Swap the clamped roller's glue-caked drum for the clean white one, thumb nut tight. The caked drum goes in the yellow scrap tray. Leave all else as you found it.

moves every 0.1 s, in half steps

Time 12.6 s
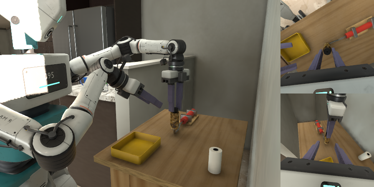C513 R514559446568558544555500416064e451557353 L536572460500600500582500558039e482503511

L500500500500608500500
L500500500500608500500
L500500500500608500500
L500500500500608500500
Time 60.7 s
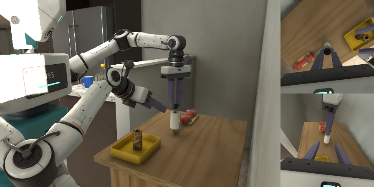C513 R516562440561553559570500428063e445561340 L536568460500600500415500447028e479495508

L500514500
L500512500
L500508502
hold
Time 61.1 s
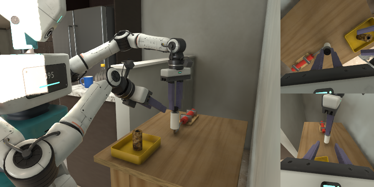C513 R516562440561553559570500428063e445561340 L536570460500600500415500447028e479495508

L500502500
hold
L500502500500508500500
L500502500500546500500e503512506
L500502500500586500500
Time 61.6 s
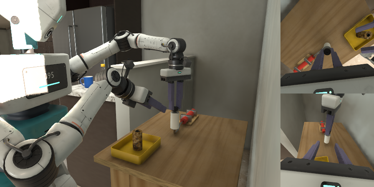C513 R516562440561553559570500428063e445561340 L536570460500600500408500460028e480496509

L500502500500604500500
L500502500500608500500e505518509
L500502500500608500500
L500502500500608500500
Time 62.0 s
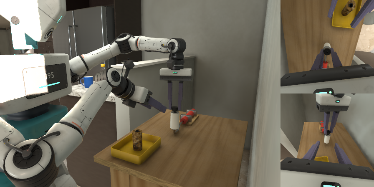C513 R516562440561553559570500428063e445561340 L536570460500600500407500537028e481499510

L500502500500610500500e503514508
L502502500500610500500
L502502500500608500500
L502502500500608500500e504514504
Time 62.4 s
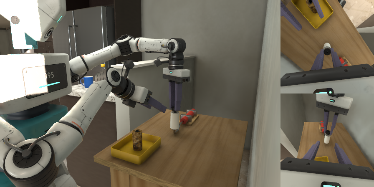C513 R516562440561553559570500428063e445561340 L536570460500600500454500589028e481501511

L502502500500608500500e500506502
L502502500500608500500
L502502500500608500500
L502502498500608500500
